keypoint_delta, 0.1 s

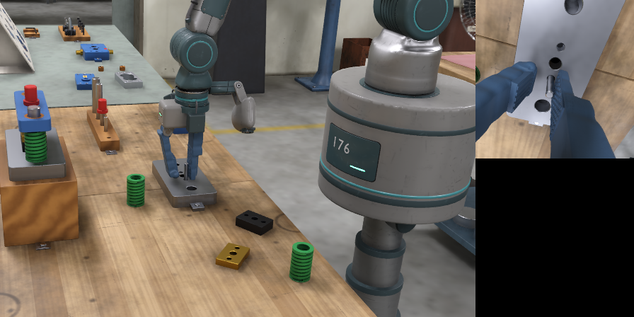R -63 519 1175, 0 100 0, 94 0 34, 22. Base. Camera 561, 3 38 92, 100 -7 0

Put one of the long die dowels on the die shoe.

R499499500506501502497501499 B500500500
